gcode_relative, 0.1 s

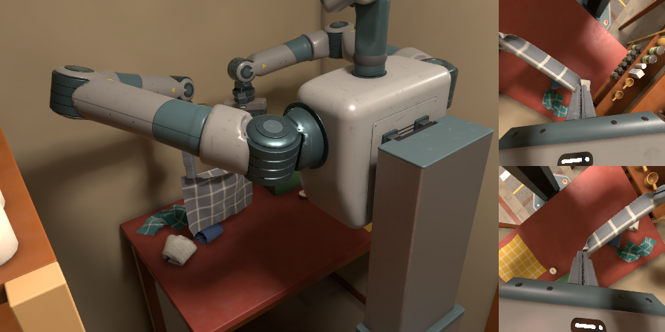R 541 -9 311, -10 5 -99, 71 71 -4, 2. L 533 207 312, -10 5 -99, -70 71 11, 2. Base. Camera -520 660 980, 73 -46 -50, -56 -82 -7

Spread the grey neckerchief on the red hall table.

T1 G91 G1 X-3.4 Y-0.7 Z-8.9 A0.2 B0.5 C0.1 S0.0
T2 G91 G1 X-3.2 Y0.3 Z-10.0 A0.0 B0.0 C0.0 S0.0
